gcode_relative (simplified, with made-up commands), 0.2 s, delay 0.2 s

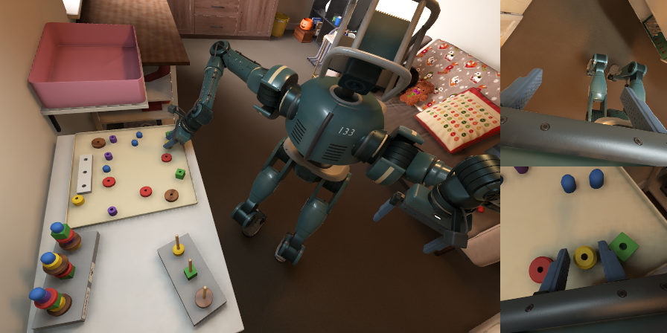R 294 -505 35, 38 -52 -77, -80 -60 0, 41. L 300 292 320, 0 0 -100, 0 -100 0, 110. Base. Camera 753 79 778, -60 -26 -76, -57 80 17

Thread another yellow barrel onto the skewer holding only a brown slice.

T1 G91 G1 X0.0 Y0.0 Z-3.4
